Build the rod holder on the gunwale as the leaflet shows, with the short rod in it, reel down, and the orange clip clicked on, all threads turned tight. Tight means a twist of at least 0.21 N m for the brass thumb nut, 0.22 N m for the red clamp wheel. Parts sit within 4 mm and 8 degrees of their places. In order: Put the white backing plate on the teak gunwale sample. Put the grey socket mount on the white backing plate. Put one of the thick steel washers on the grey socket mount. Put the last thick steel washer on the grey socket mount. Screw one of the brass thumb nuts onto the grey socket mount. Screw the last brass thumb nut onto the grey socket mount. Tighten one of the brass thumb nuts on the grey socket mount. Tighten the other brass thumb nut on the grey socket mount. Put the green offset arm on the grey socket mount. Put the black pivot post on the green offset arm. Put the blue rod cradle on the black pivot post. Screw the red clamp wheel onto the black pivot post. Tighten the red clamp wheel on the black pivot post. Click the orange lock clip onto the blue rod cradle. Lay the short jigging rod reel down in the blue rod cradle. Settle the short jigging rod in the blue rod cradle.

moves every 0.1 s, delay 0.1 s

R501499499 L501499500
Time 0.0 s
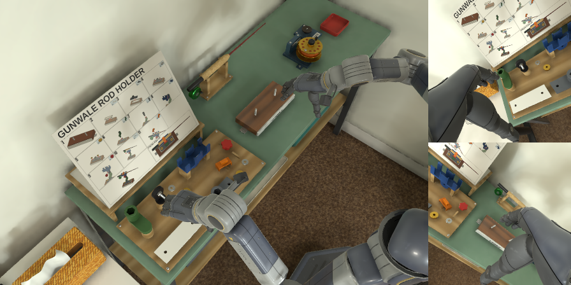C557 R565746441500600500419500559096t515488623i521606624m504606625r487607622l472604602e647728464 L485749354500600500581500441096t515512623i521394624m504394625r487393622l472396602e543753299

B503499499
R501500500 B512497497
B524493494
B535490492
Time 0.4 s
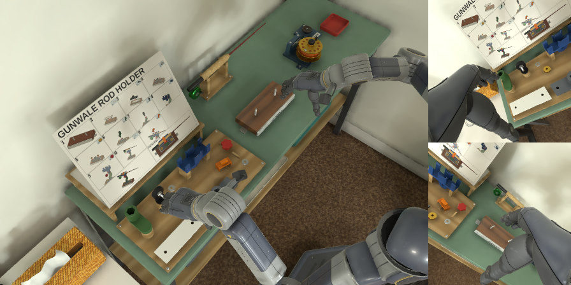C557 R564745445500600501420500560096t515488623i521606624m504606625r487607622l472604602e644728468 L483749358500600501580500440096t515512623i521394624m504394625r487393622l472396602e539753304

B543488490
B547487489
B547487489
R503498498 B544488490
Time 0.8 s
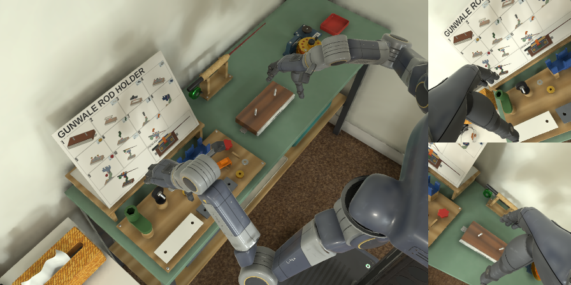C557 R554746463501600500422501562096t515488623i521606624m504606625r487607622l472604602e638729480 L471750379500600500578500438096t515512623i521394624m504394625r487393622l472396602e528753319

B538489491
B529491493
B518495495
B507498498
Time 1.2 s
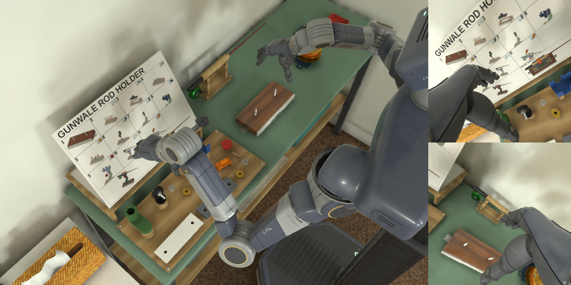C557 R548746478500600500423501564096t515488623i521606624m504606625r487607622l472604602e631728494 L462749396500600500577500436096t515512623i521394624m504394625r487393622l472396602e517753336

hold
hold
hold
hold
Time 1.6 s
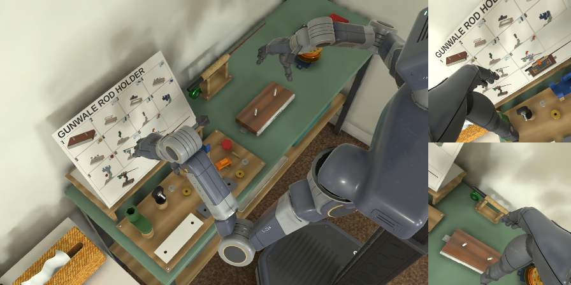C557 R548745477500600500423500564096t515488623i521606624m504606625r487607622l472604602e630728495 L463749395500600500577500436096t515512623i521394624m504394625r487393622l472396602e516753337

hold
hold
hold
hold
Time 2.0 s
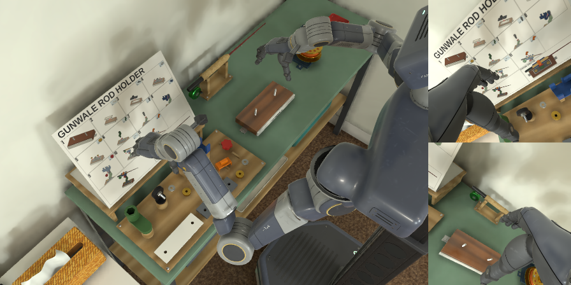C557 R548746478500600500423500564096t515488623i521606624m504606625r487607622l472604602e630728495 L462749397500600500577500436096t515512623i521394624m504394625r487393622l472396602e516753338

hold
hold
Lr500502500
Li501500500m501500500r500520501l501508504
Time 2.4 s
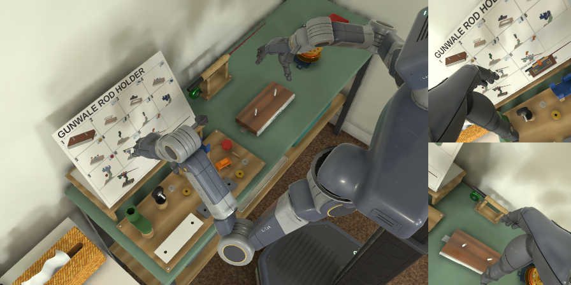C557 R548746478500600500423500564096t515488623i521606624m504606625r487607622l472604602e630728495 L462749396500600500577500436096t515512623i521394624m504394625r487394622l472396602e516753338

Li502500500r501551487l503537506
Li502500500m502500500r502562458l507561486
Lr502542447l506554460
Lr502516462l505527456
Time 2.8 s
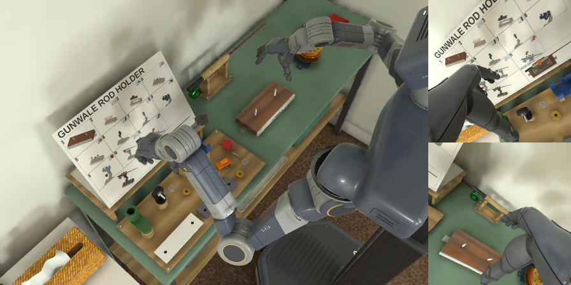C557 R548746478500600500423500564096t515488623i521606624m504606625r487607622l472604602e630728495 L462749396500600500577500436096t515512623i523395624m506394625r489454595l476448600e516753338

Ll501504473
Lr500500498l500500491
Lr500500498
Ri499500500m500493500r500499500 Lr500500498l500500498
Ri497500500m500467494r500480501l501492504 Lr500500498
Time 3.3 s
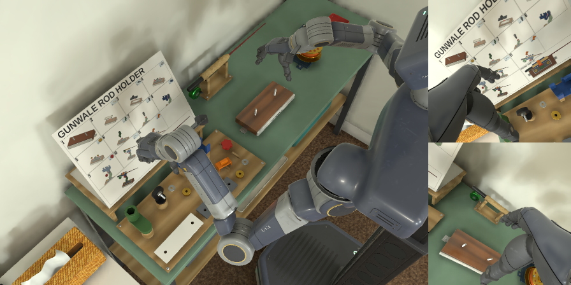C557 R548746478500600500423500564096t515488623i521606624m504606625r487607622l472604602e630728495 L462749396500600500577500436096t515512623i523394624m506394625r490460569l479462563e516753338

Ri495500500m501444473r501448487l503463506 Lr500500498l500500498
Ri495500500m502449457r502437457l507439486 Ll500500498
Rm501472460r502458447l506446460
Rm501492478r502486460l505473456 Lr500499499
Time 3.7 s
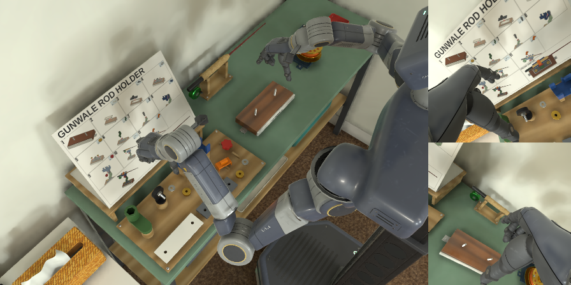C557 R548746478500600500423500564075t515488623i517605624m505552600r488554607l474565607e630728495 L462749396500600500577500436096t515512623i523394624m506394625r490460567l479461561e516753338

Rm501498493r501499487l501496473
Rm500499495r500500498l500500491
Rr500500498
Rt500502500i500496501r500500496l500500496 Lt500498501i501503501m500502500
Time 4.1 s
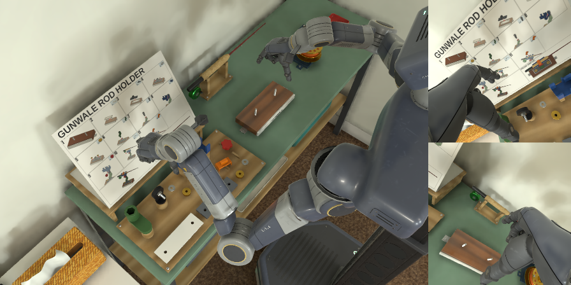C557 R548746478500600500423500564072t515488623i515605624m506543578r490540570l479539563e630728495 L462749396500600500577500436096t515512623i523394624m506394625r490460566l479461560e516753338

R506500503t500510502i500485502m500500499r500500497 L502504495t500490501i501513501m500510500
R514502509500499500500t500513501i500483501 L504510489t500489501i500515501m500512500
R521504514500495500500t500515501i500487501 L507519481t500486501i500512500m500512500
R525506516500490500500t500511500i500496500 L509527475t500497501i500499500m500501500
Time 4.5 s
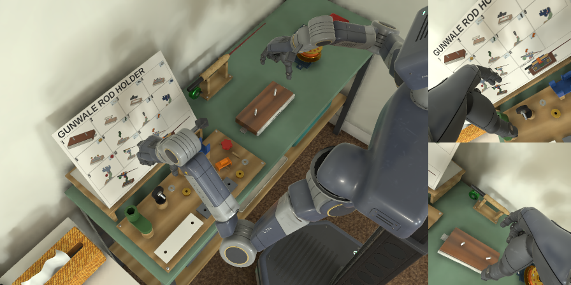C557 R551746481500600500422500563053t515499625i515590625m506543575r490540566l479539560e638731494 L463753393500600500577500436081t515502624i524408626m506404625r490460566l479461560e521757335

R529509519500486500500t500507500i500491500m500500499e548511485 L510532472t500481500i500507500m500509499r500500499l500499498
R532511522500484500500t499500500i500501500e551510480 L509535471t500497500i500502500m500505500r500500501l501500500
R535512525500484500500t500509500i500493500e549511475 L509537470t500500499r500500501
R537513527500484500500t500501500i500503500e544510473 L510537470t500505499r500500501l500500501
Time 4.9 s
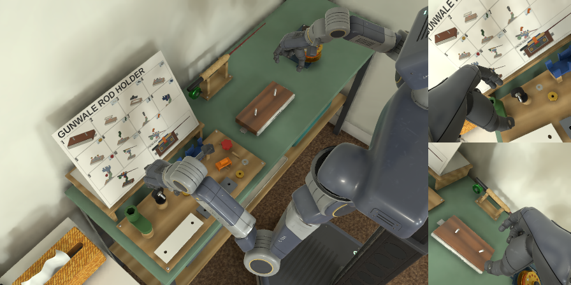C557 R564751490501600500411501545043t515506625i515585626m506543574r490540566l479539560e660736485 L467768381500600500577500436063t515491625i524413626m506412625r490460566l479461559e540766334

R539514527500484500500 L509536471
R539514527500485500500 L508537472
R538514527500484500500 L508536474
R538514527501483500500t500499500 L507534476
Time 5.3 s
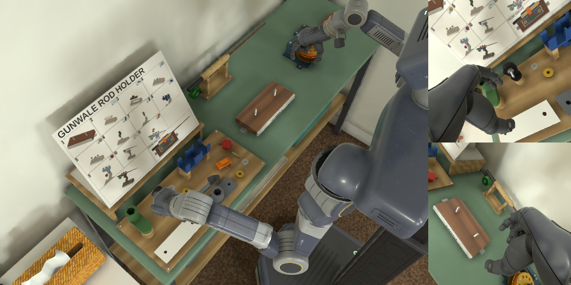C557 R581757503500600499403500523041t515508625i515586626m506543574r490540566l479539560e674739474 L471784368500600500577500436068t515494624i524412626m506412625r490460566l478461560e556771338

R535514525501483500500 L505528483
R532514522500484500500e508496496 L503520490
R529515520500486500500e506495499 L502511495
R526516518501490500500 L501504498
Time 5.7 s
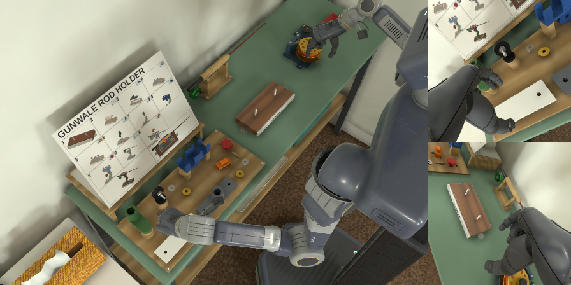C557 R595763513499600499400500501042t515508625i515586626m506543574r490540566l479539560e677739471 L473795362500600500577500436068t515494624i524412626m506412625r490460566l478461560e561772341

R519516513501495499500
R512515507m500500501
R506510503
hold
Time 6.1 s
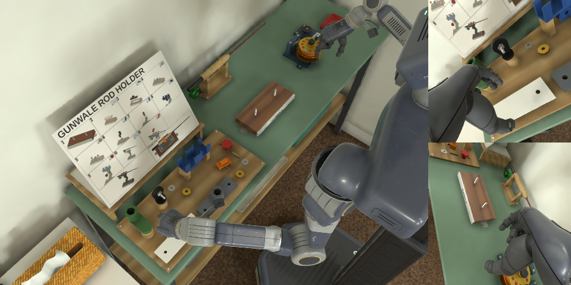C557 R604771519500600500400500491042t515508625i515586626m506543574r490540566l479539560e678740469 L473796362500600500577500436068t515494624i524412626m506412625r490460566l478461560e562772341

hold
hold
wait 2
R501498498 L501500498
hold
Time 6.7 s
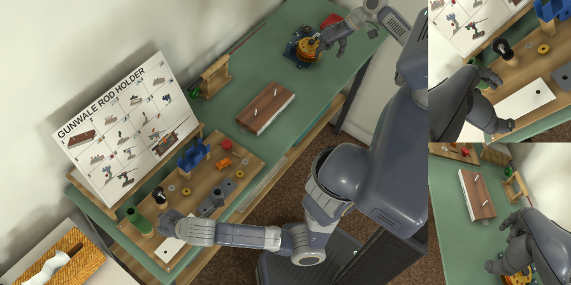C557 R604771519500600500400500491042t515508625i515586626m506543575r490540566l479539560e678739469 L473796362500600500577500436068t515494624i524412626m506412625r490460566l478461560e562772341

hold
L500499499
hold
L500503499
L500512500
L499520500
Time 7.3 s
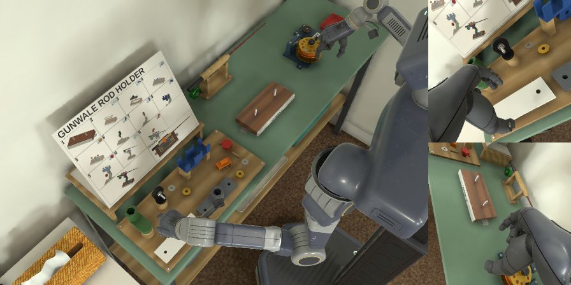C557 R604771519500600500400500492042t515508625i515586626m506543575r490540566l479539560e678739469 L473797362500600500577500436068t515494624i524412626m506412625r490460566l478461560e563772342

L499524500
L500525499
L501520499
L501512499
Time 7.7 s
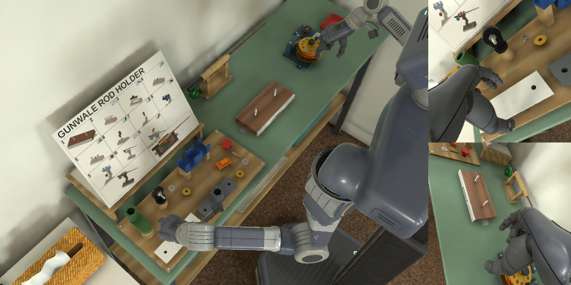C557 R604771519500600500400500492042t515508625i515586626m506543575r490540566l479539560e678739469 L472806362500600500577500436068t515494624i524412626m506412625r490460566l478461560e565772343

L500505499
L500501499
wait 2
Lt500493500i500505500m500506500
Lt500487500i500511500m500512500
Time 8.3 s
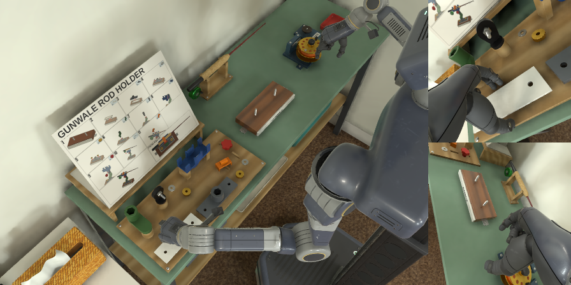C557 R604771519500600500400500492042t515508625i515586626m506543575r490540566l479539560e678739469 L472810362500600500577500436067t515494624i524412626m506412625r490460566l478461560e566772344

Li500511500m500512500
Lt500490500i500511500m500510500
Lt500495499i500500499m500502499r500500499l501500499
Lt501484498i499503499m500505498r500500497l501500497
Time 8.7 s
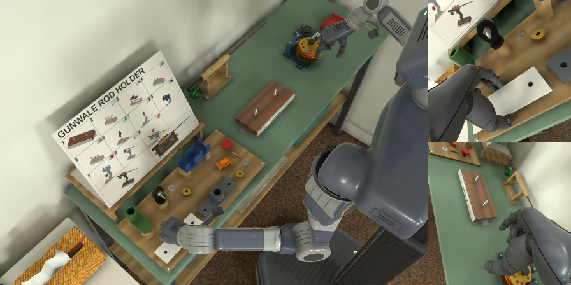C557 R604771519500600500400500492042t515508625i515586626m506543575r490540566l479539560e678739469 L472810362500600500577500436050t515487625i524421626m506421626r490460566l478461560e566772344

Lt502474495i499508499m500509497
Li499510499m500511497r500500497l501500497
Lt501474494i499514498m500515496r500500497l501500497
Li499515498r500500497
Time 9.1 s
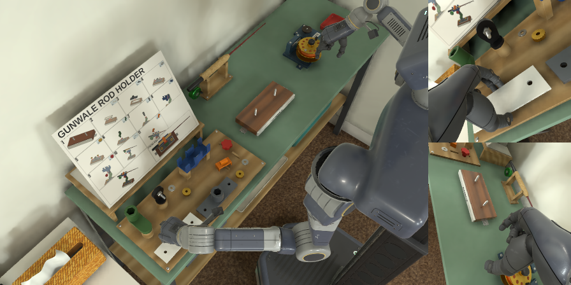C557 R604771519500600500400500492042t515508625i515586626m506543575r490540566l479539560e678739469 L472810362500600500577500436049t516484624i524420625m506420625r490460563l479461556e566772344

L500497499r500500497l500500498
L500488499i499514498r500500497l500500498
L501477501
L505466506500501500500r500499497l500499498
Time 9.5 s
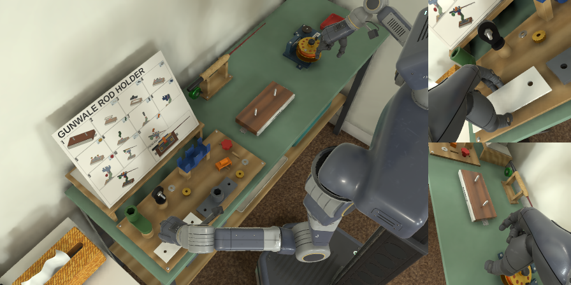C557 R604771519500600500400500492042t515508625i515586626m506543575r490540566l479539560e678739469 L472808362500600500577500436048t515484624i524421625m507421625r491460560l479461554e565772344

L509460513
L515463524
L521471533r499499499l500499499
L524481540
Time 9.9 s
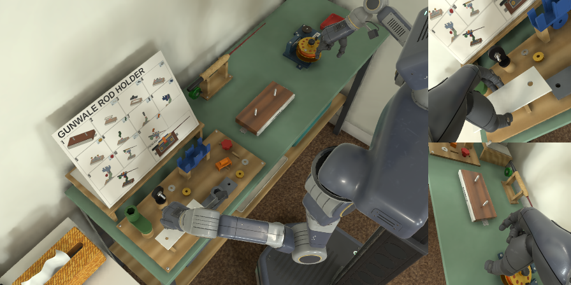C557 R604771519500600500400500492042t515508625i515586626m506543575r490540566l479539560e678739469 L477790370500600500576500435048t515484624i524421625m507421625r491459557l479460552e564772343

L525490542
L526496543t502474494r500498499l500499499
L527498544501500500500
L527499544
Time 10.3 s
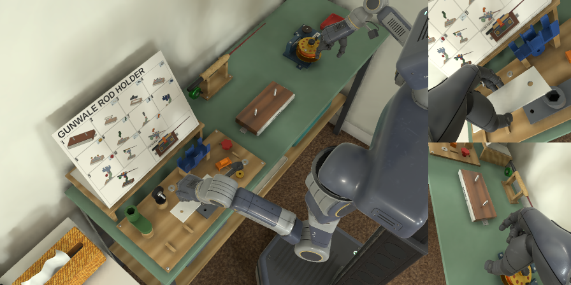C557 R604771519500600500400500492042t515508625i515586626m506543575r490540566l479539560e678739469 L489786390500600500576500435048t515484624i524421625m507421625r490458556l478458551e569772345

L526500543
L526500543
L526500544
L526500543e468499494
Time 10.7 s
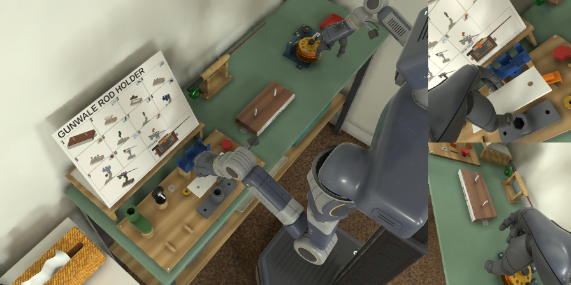C557 R604771519500600500400500492042t515508625i515586626m506543575r490540566l479539560e678739469 L499786408500600500576500435048t515484624i524421625m507421625r490457556l478458550e568772343

L526499543
L526499542
L527499544
L527500544
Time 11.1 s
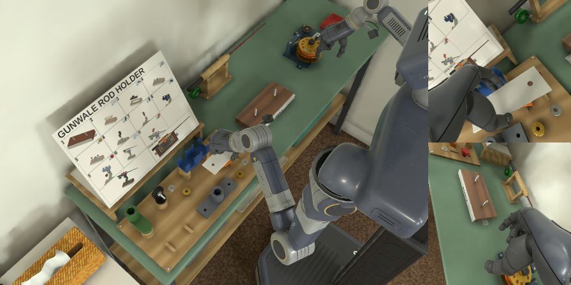C557 R604771519500600500400500492042t515508625i515586626m506543575r490540566l479539560e678739469 L512786430500600500576500435048t515484624i524421625m507421625r490457556l478458550e545770345

L527499544
L527499544
L526499543
L526499543e486481544
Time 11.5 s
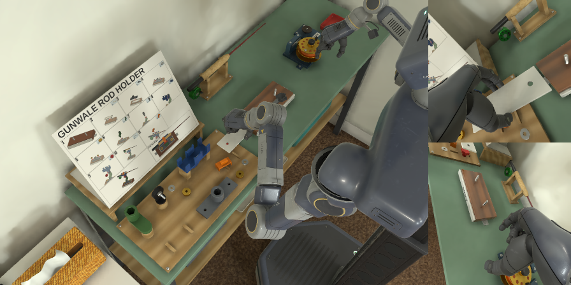C557 R604771519500600500400500492042t515508625i515586626m506543575r490540566l479539560e678739469 L522786448500600500576500435048t515484624i524421625m507421625r490457556l478458550e534765358

L527499543e492480545
L527499543e499480545
L527500543
L526502543
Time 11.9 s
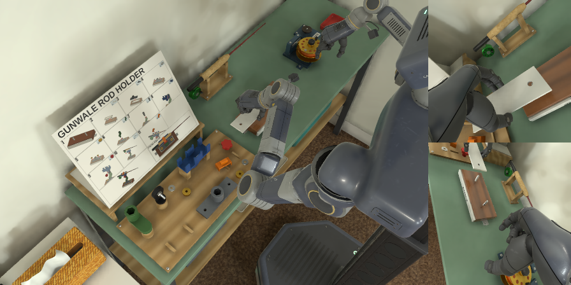C557 R604771519500600500400500492042t515508625i515586626m506543575r490540566l479539560e678739469 L534787468500600500576500435048t515484624i524421625m507421625r490457556l478458550e531756378

L525505542
L523511538
L519516530
L511518517
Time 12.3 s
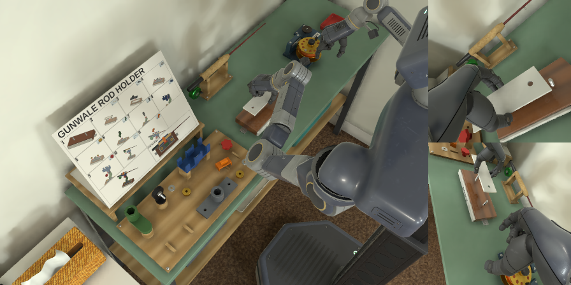C557 R604771519500600500400500492042t515508625i515586626m506543575r490540566l479539560e678739469 L545790487500600500576500435048t515484624i524421625m507421625r490457556l478458550e538747396

L504515507
L501508501
L500502498
hold
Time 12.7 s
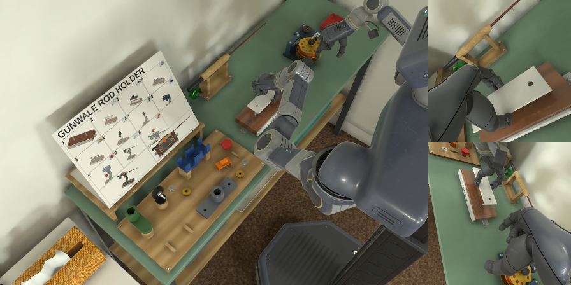C557 R604771519500600500400500492042t515508625i515586626m506543575r490540566l479539560e678739469 L549796493500600500576500435048t515484624i524421625m507421625r490457556l478458550e543745400

hold
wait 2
L499499498
Lt503474494
hold
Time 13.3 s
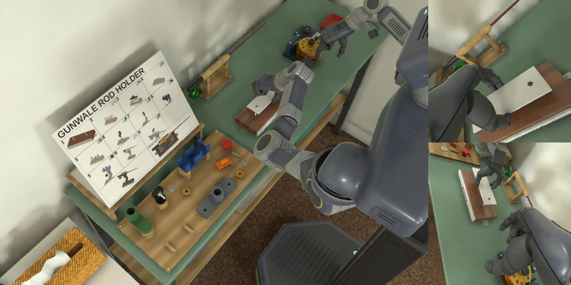C557 R604771519500600500400500492042t515508625i515586626m506543575r490540566l479539560e678739469 L548796492500600500576500435048t515484624i524421625m507421625r490457556l478458550e542746399

hold
hold
L500501499500499499500
L500504499
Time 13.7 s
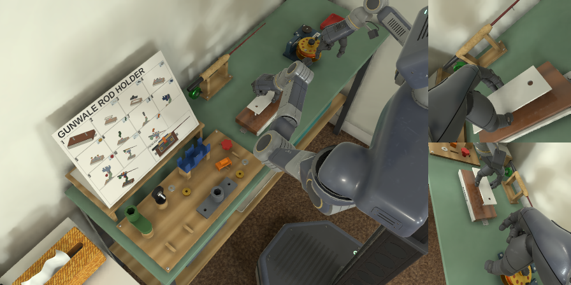C557 R604771519500600500400500492042t515508625i515586626m506543575r490540566l479539560e678739469 L548796492500600500576500435048t516484624i524421625m507421625r490457556l478458550e542746399

L501505498500500499500
L500505498
L500504499
L500504499
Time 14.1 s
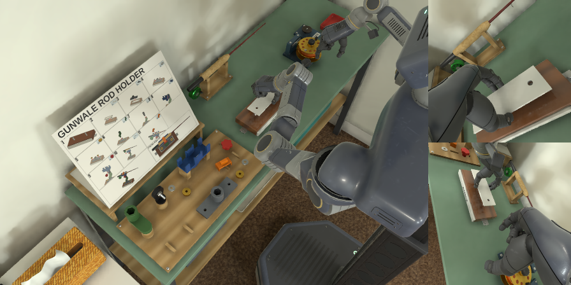C557 R604771519500600500400500492042t515508625i515586626m506543575r490540566l479539560e678739469 L548798492502600500577499436048t516484624i524421625m507421625r490457556l478458550e543746399

L500504498
L500505498
L500505499
L501504499
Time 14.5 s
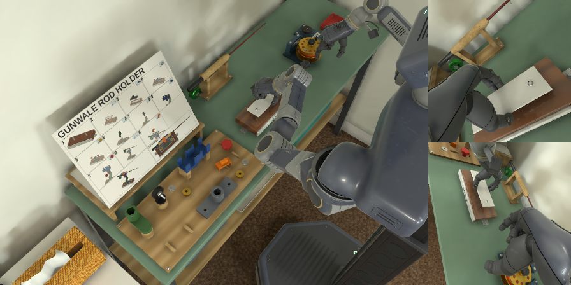C557 R604771519500600500400500492042t515508625i515586626m506543575r490540566l479539560e678739469 L548801492502600500577499436048t516484624i524421625m507421625r490457556l478458550e543746399

L500504498
L500505498
L500505499
L500504499
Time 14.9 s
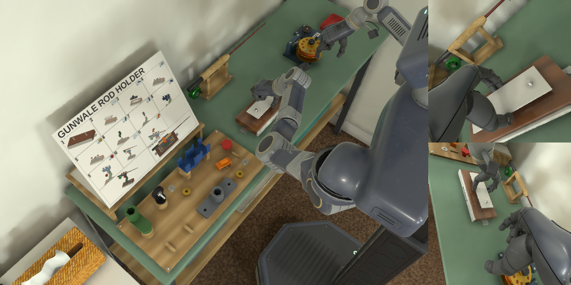C557 R604771519500600500400500492042t515508625i515586626m506543575r490540566l479539560e678739469 L548803492502600500577499436048t516484624i524421625m507421625r490457556l478458550e544747399

L500504498
L500504498t501474494i499513498m499514497
hold
hold
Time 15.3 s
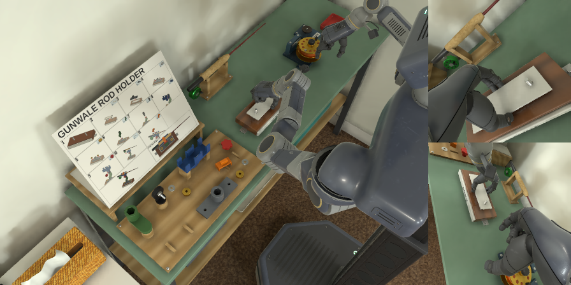C557 R604771519500600500400500492042t515508625i515586626m506543575r490540566l479539560e678739469 L548806492501600500577499436048t516484624i524421625m506421625r490457556l478458550e545747399

Lt501476495i499512499m500513498
Lt500489499i500505500m500506499
Lt500501500i500499500m500499500
Lt500502500i500498500m500498500
